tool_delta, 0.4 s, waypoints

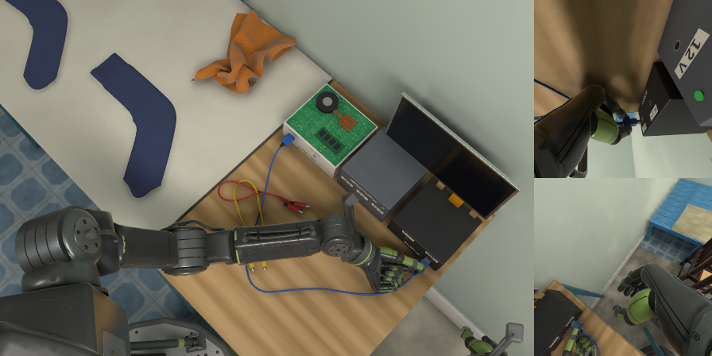R 378 1116 120, -4 78 63, 81 39 -43, 26, tips 15 26 124, 21 67 125, 4 67 126, -12 68 122, -28 70 109. L 317 1256 275, 98 9 -16, 12 -97 22, 2, tips 13 -32 125, 17 -51 126, 6 -45 63, -10 -43 56, -22 -42 51. Base. Camera 1294, 0 93 36, 100 0 0

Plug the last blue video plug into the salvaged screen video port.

R500500500500500500501t500500500i500500500m500500500r500500500l500500500 L499503500500500500498t503487497i502512496m500501500r500500501l501500501 B500500500
